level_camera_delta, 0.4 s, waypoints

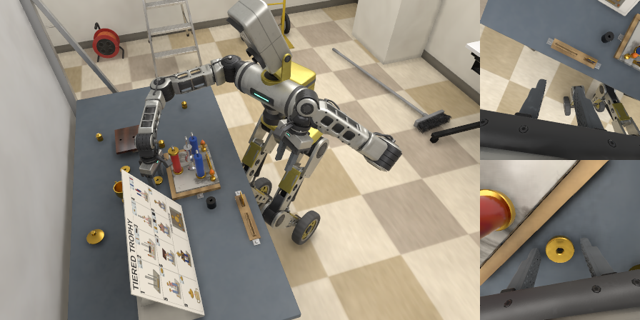R -372 1093 928, 0 100 0, -24 0 -97, 61. L 104 813 748, -26 95 -14, -48 0 88, 42. Base. Camera 1106, -3 73 68, 100 4 0

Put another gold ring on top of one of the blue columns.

R500501500500500500460 L500500500 B500500500
